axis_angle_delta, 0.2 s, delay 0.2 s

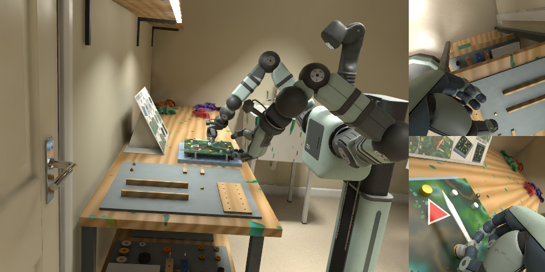R 467 -407 70, 8 -5 -100, 30 -95 8, 1, tips 15 28 90, 15 47 92, 6 37 53, -9 36 47. L 473 335 267, 56 -79 -24, 14 -19 97, 25, tips 12 -21 105, 18 -58 106, 4 -58 106, -10 -58 102. Base. Camera 622 1201 500, -8 -97 -24, -99 5 9

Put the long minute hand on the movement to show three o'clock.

right position: -0.2 -0.2 -0.3; rotation: -0.09 0.11 -0.99 0.5; gripper: 0.0; thumb: 0.1 1.0 -0.4; index: 0.2 -1.0 -0.5; middle: 0.0 0.0 0.0; ring: 0.0 0.0 0.0
left position: 0.0 0.0 0.0; gripper: 2.5; thumb: 0.0 0.0 0.0; index: 0.0 0.0 0.0; middle: 0.0 0.0 0.0
base: 0.0 0.0 0.0
